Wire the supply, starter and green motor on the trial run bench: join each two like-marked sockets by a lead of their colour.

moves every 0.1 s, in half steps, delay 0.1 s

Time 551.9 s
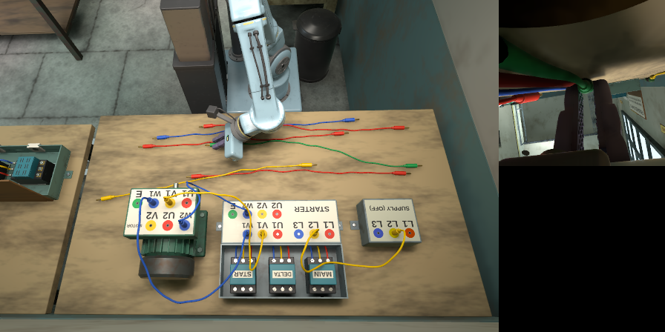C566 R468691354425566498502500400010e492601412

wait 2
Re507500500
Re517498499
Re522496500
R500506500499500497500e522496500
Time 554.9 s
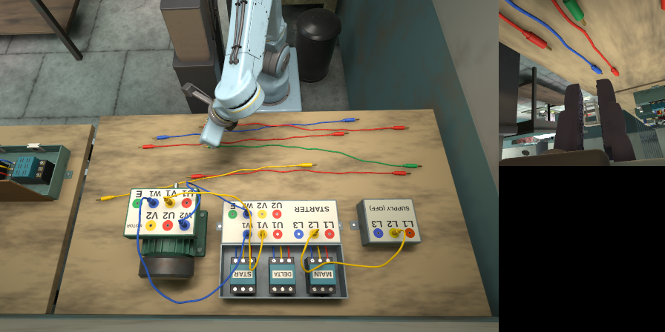C566 R467669352452587512475499403019e504597422

R518532512503478524500
R517536511503476524500
R513538509503476524500
R510534507503480521500
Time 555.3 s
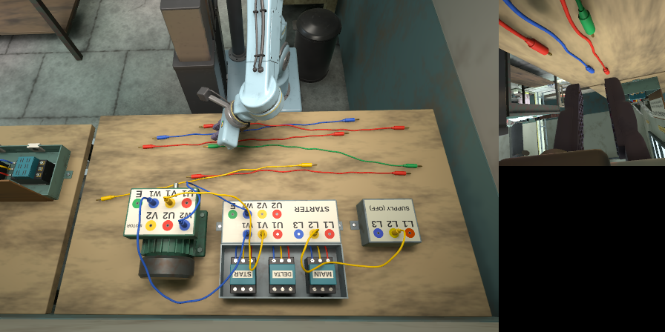C566 R471675355436577505491500400019e507597423

R507530504501484517500
R504522501500488512500
R502512501
R500504500
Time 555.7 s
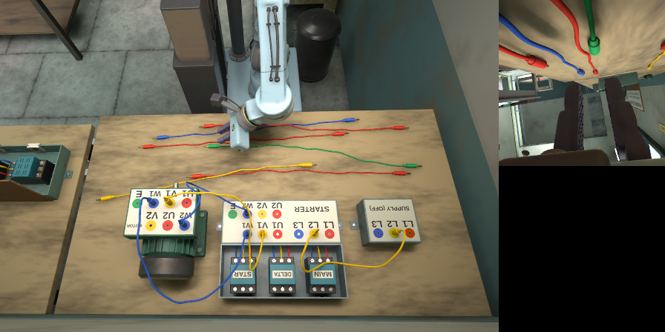C566 R473682356426567497504500400019e507597421

R500502500500500500500
hold
hold
R492508497500502500500
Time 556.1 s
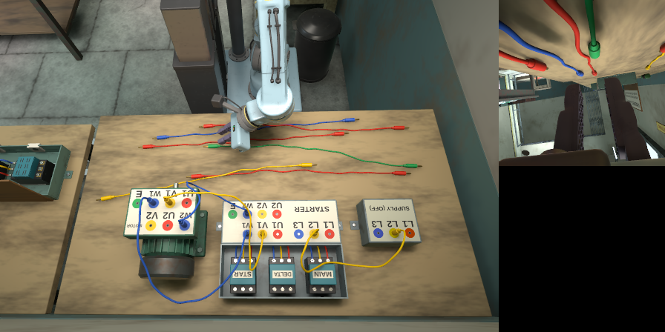C566 R473682356426567497504500400019e507597421

R482518495500504500500
R473528490500506500500
R472532489500508500500
R477532492
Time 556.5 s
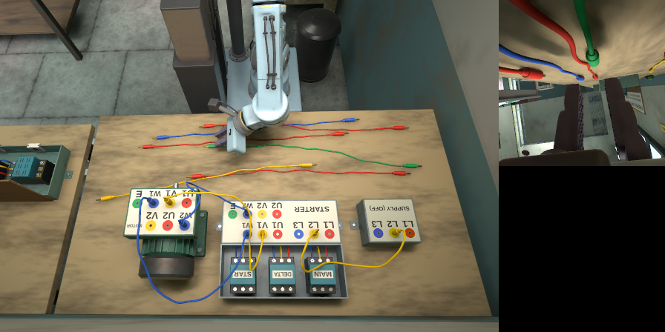C566 R469686354426567499502500400019e505598417

R488528497
R497520498
R500514500500500500500
hold
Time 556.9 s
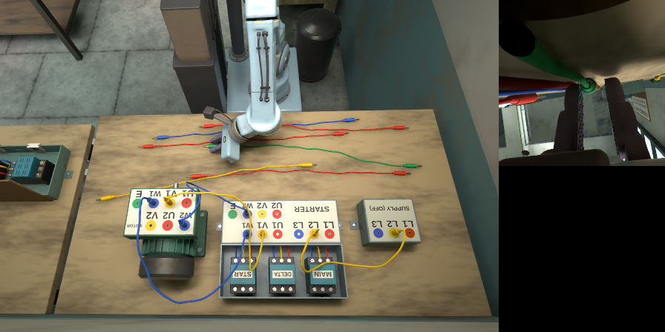C566 R466691353426567501499500400019e503600411

hold
R500510500501500498481
hold
hold
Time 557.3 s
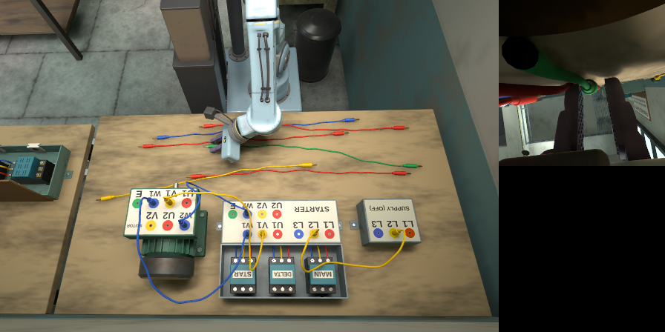C566 R466692353425566501499500400019e503600410

hold
hold
hold
hold
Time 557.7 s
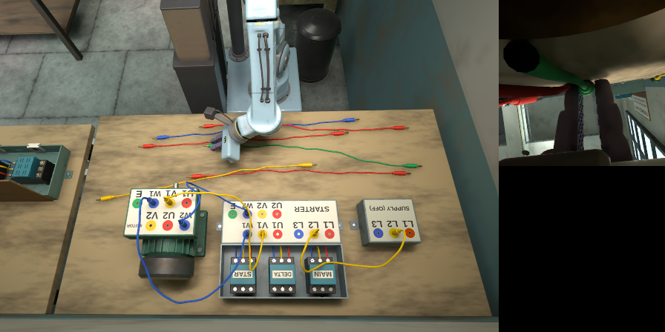C566 R466692353425566501499500400011e503600410

hold
hold
hold
R498504499499504494500
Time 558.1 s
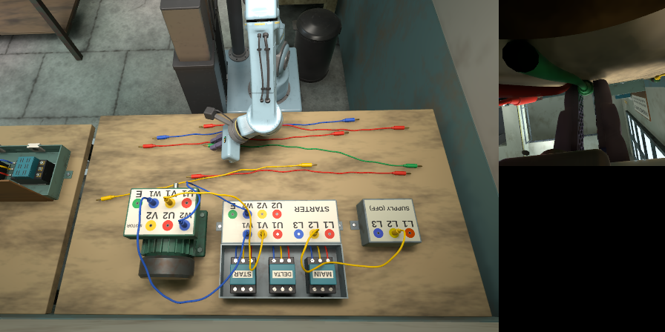C566 R466692353425566501499500400010e503600410

R499496497498506492500
R499482497499512487500
R498464496499516480500
R498446496497522476500
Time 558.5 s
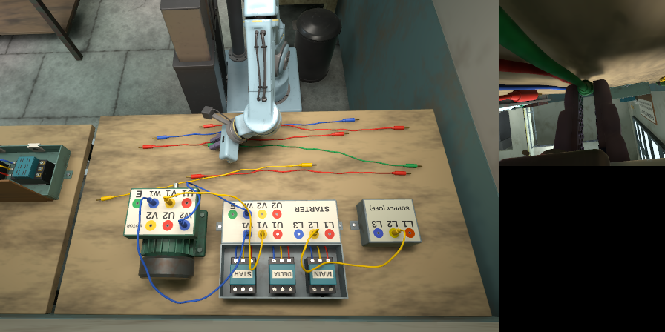C566 R466690353429570505494500400010e503600412

R496436495495526475500
R496432492494526472500
R494430491493524474500
R494428491493526474500
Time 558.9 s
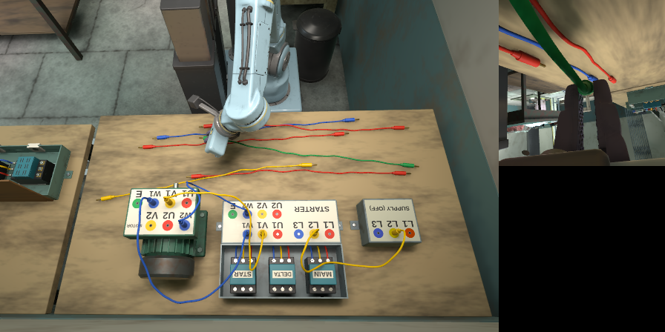C566 R466677352446583513476500403010e503598418

R493430488490526475500
R493432486489526476500
R491432485489526476500e479502496
R488434482488526475500
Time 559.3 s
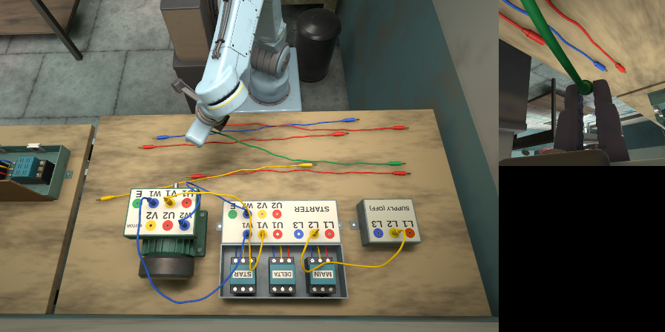C566 R464661349466593516458499409010e502598419

R486434481487526477500
R488436475484524477500
R484438470484524477500
R480442465483526479500
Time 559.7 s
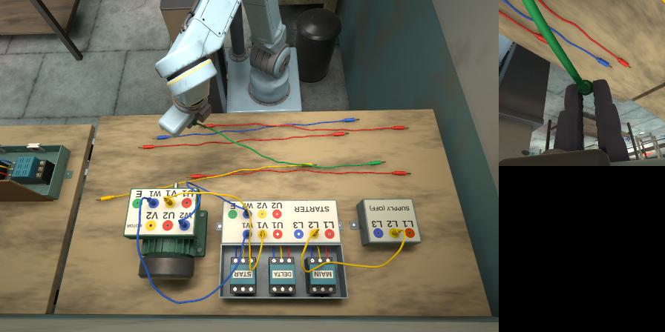C566 R462646344486598510441500419010e497599416

R478448461482526481500
R475454457482526481500
R471462450480526482500
R467470445478526483500
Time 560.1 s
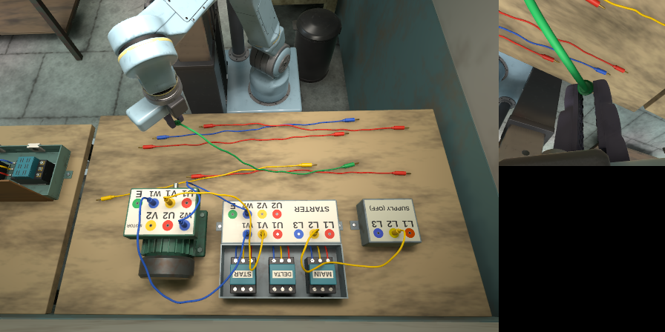C566 R457634336502600497426500433010e490602409

R466478442478526483500
R464482438477526485500
R465486436476524486500
R462488437474526488500
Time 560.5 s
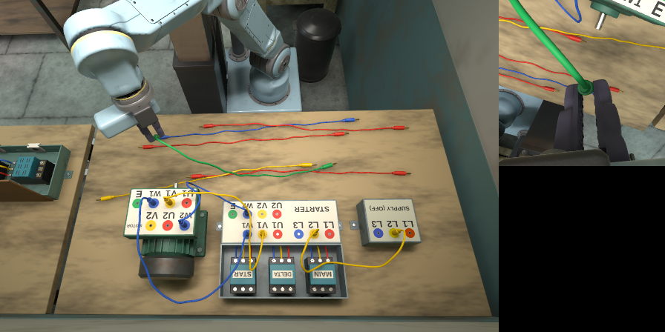C566 R450628323513597480414500448010e481608400

R462490437474526488500
R464496438473526490500
R466506439474526492500
R470520447473526494500
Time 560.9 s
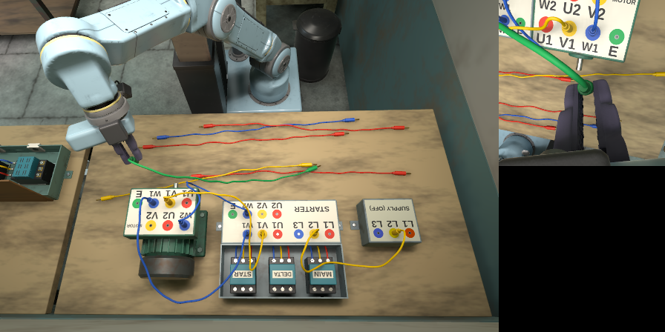C566 R442626309515590459406500466010e474615392

R475538457473524494500
R482552469474522495500
R489560481481520497500
R495556489487514498500
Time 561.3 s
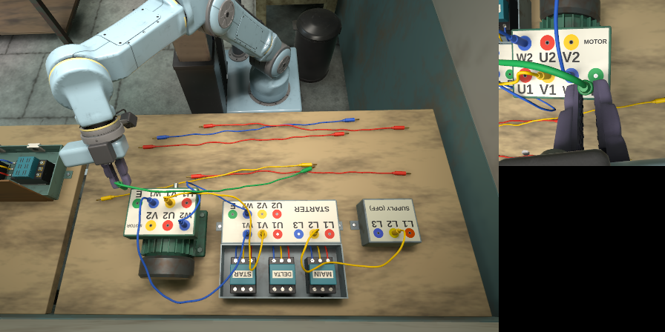C566 R436634299510580440401500483010e474613396

R498548496491508499500e517488514
R500536500e517494504
R502524501499500502500e510498499
R500514500
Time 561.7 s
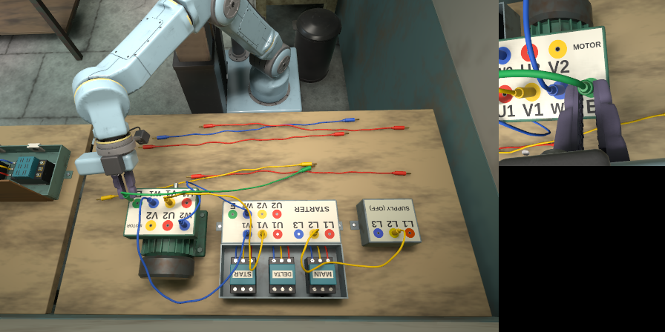C566 R435644298507575434400501491010e477610399

R500508500
hold
hold
hold
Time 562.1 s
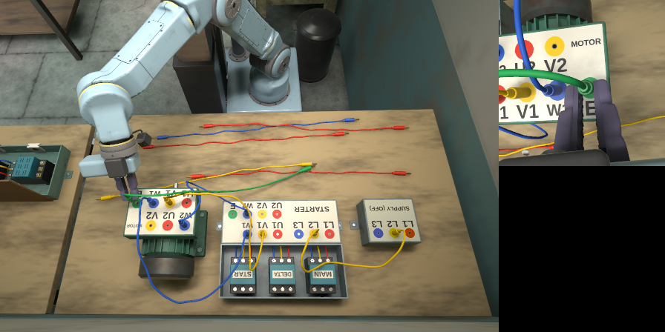C566 R435646298506575434400500490010e477610399

R500502500
hold
R502506501
R502510501
R500510500
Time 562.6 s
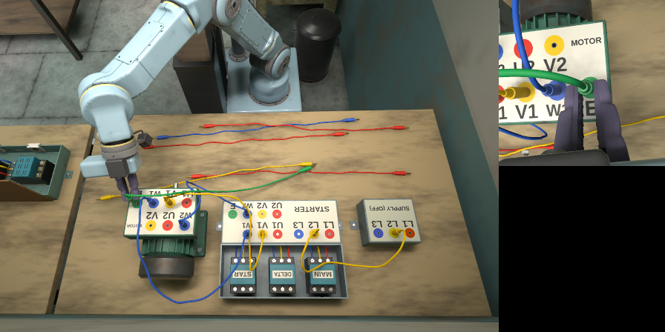C566 R435647298506575434400500490010e478610399

R500508500
R500508500
R500506500
R500506500
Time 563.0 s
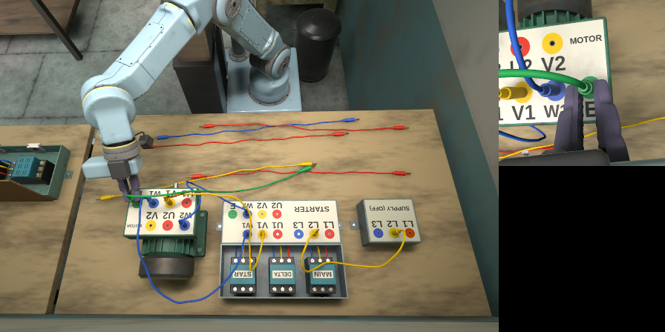C566 R435649298506575434400500490010e478610399

hold
hold
R500510500
R500516500
R500522500
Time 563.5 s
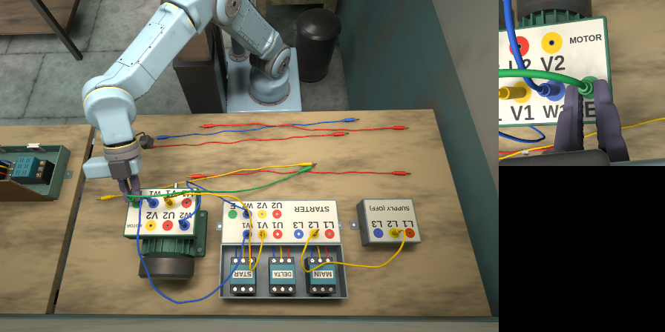C566 R435649298506574434400500490010e478610400

R500524500
R500528500
R500528500
R500522500
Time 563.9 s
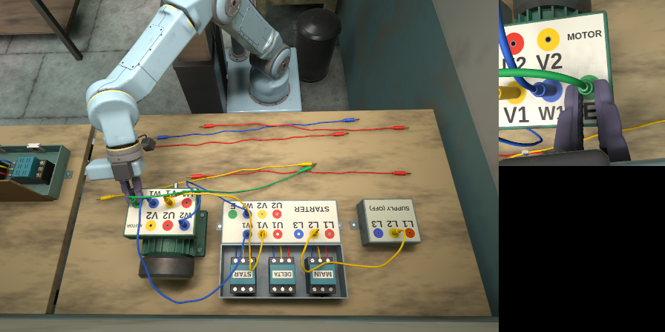C566 R435652298506574432400499490010e477610400

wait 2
R500516500
R500510500
R500504500
R500498500
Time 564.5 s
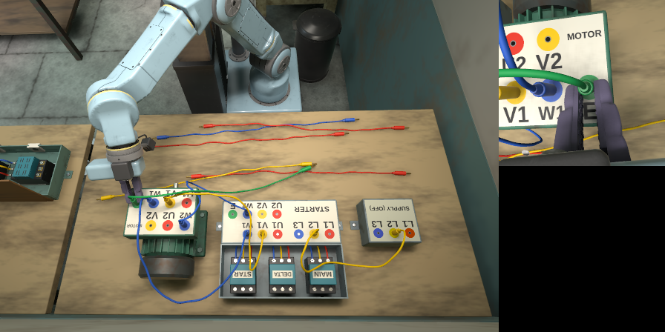C566 R435652298506574433400499490010e477610400

R500496500
hold
hold
R500496500500500500510
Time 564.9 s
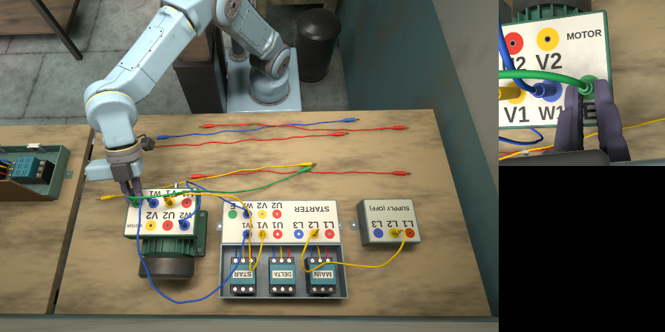C566 R435652298507575434400500490010e477610399

hold
hold
R501498503
R502492508
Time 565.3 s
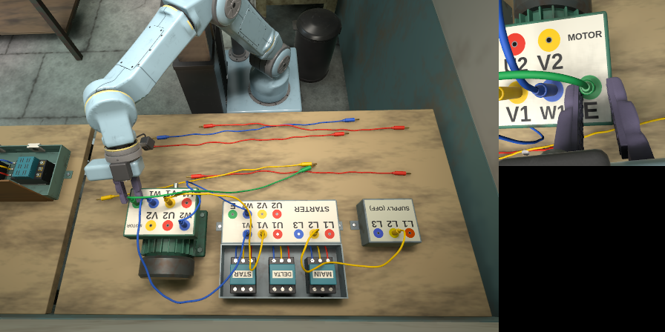C566 R436651298507575434400500490020e477610399

R503480514500500500492
R503470524500502500500
R507462536504504501500
R519460544509508501500
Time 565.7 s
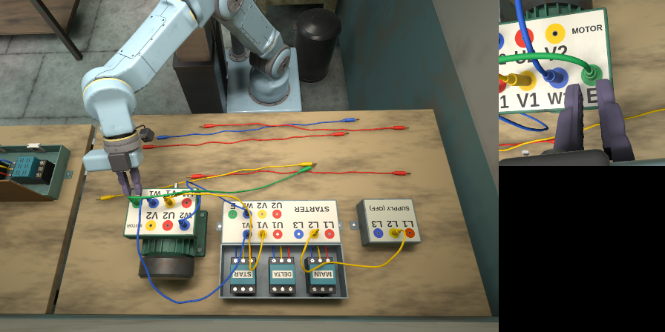C566 R436646302506575434400500491012e479608402

R537466546514514500500
R551480543522520500500
R562492536524524499500
R571504527527526499500
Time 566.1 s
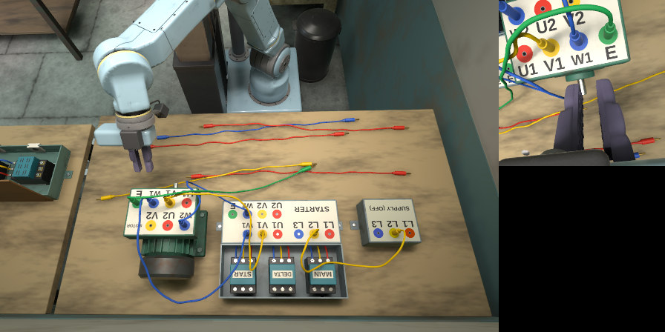C566 R445640312498583444400500504012e488603408

R575512521528526497500
R577520515529526495500
R576522512528526494500
R575526509527526492500
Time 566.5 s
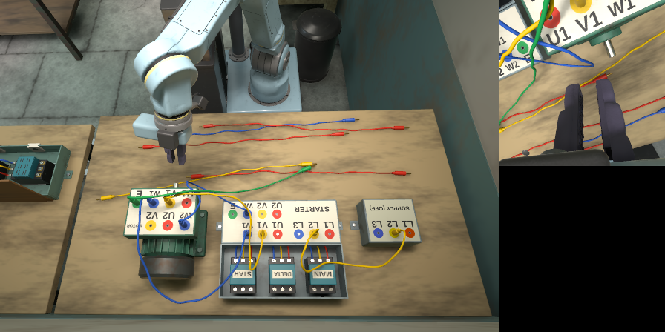C566 R461642316491593464403500523012e497601410

R577526507527524492500
R575528506527524489500
R572530507525526488500
R572532507525526488500e506508473
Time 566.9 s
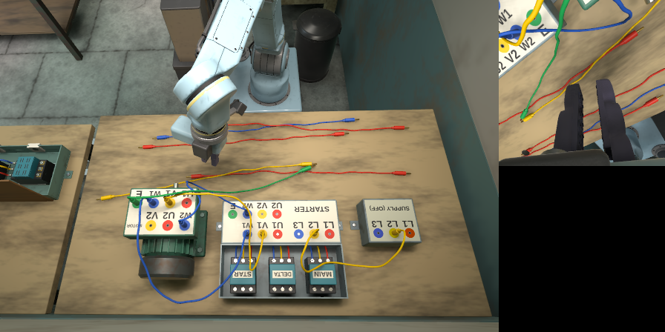C566 R477648318493599484409500542012e502602406

R573534505526524486500
R569538505524526485500
R568540506523526484500
R565544507521526483500
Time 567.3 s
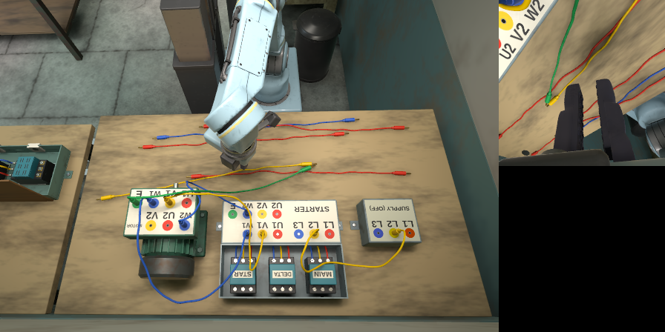C566 R493656320502600503419500559012e504604400

R563546506520526480500
R559550508519524479500
R555554507519524479500
R550554504519526479500
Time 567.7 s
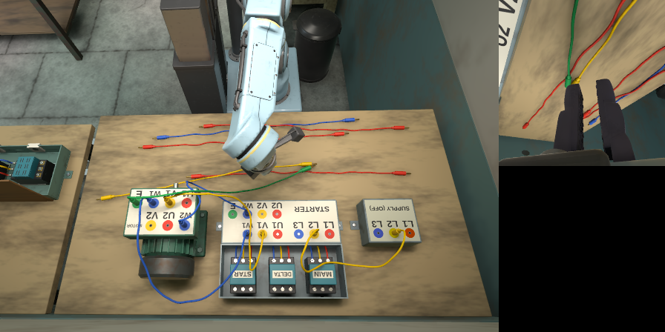C566 R507667322519597517432500574012e506606394

R546556504517526478500
R539554506515526477500
R530548505513526477500
R522542503512522479500
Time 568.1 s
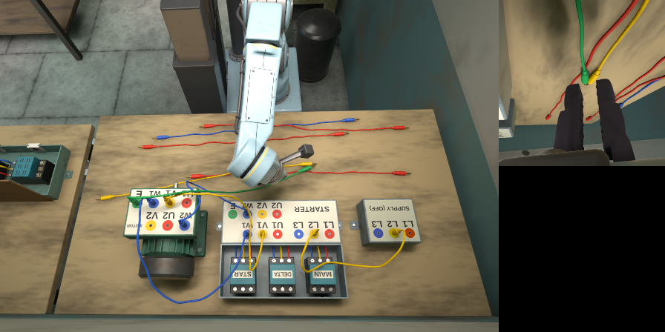C566 R516678323538589523449500586012e506609389

R518534502510520481500
R511524502505516484500
R506516502504510491500
R503508499503504495500
